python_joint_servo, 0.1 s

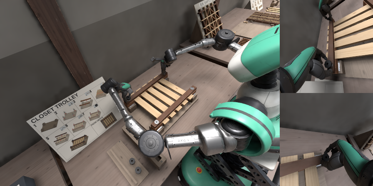R joints 118 16 -99 85 66 -97 107, 617 -40 131, 2 1 -100, 76 -65 1, 14, tips 18 27 125, 18 66 126, 6 45 62, -10 43 55, -22 42 51. L joints 92 54 -61 71 106 -81 -52, 621 299 131, 0 0 -100, -40 92 0, 23, tips 16 -20 124, 15 -73 125, 7 -43 73, -10 -40 63, -21 -39 57. Torso joints 139. Base. Camera 127 580 758, 54 -41 -73, -69 -72 -10
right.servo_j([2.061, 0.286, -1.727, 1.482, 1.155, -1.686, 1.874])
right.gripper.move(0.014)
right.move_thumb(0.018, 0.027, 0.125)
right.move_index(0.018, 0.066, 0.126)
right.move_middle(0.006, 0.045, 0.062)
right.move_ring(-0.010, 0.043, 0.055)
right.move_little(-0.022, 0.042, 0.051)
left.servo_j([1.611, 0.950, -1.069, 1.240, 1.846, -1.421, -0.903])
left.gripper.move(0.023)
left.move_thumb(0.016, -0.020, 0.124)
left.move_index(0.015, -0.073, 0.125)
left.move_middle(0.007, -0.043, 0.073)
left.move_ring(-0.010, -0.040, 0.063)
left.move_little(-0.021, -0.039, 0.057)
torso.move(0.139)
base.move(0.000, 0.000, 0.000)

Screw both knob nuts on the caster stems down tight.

right.servo_j([2.078, 0.418, -1.734, 1.623, 1.123, -1.477, 1.598])
right.gripper.move(0.015)
right.move_index(0.019, 0.068, 0.126)
right.move_middle(0.006, 0.045, 0.063)
right.move_little(-0.022, 0.042, 0.050)
left.servo_j([1.613, 0.950, -1.070, 1.242, 1.845, -1.421, -0.900])
left.move_thumb(0.015, -0.020, 0.124)
left.move_index(0.015, -0.074, 0.125)
left.move_middle(0.007, -0.044, 0.074)
left.move_ring(-0.010, -0.039, 0.064)
left.move_little(-0.021, -0.039, 0.059)
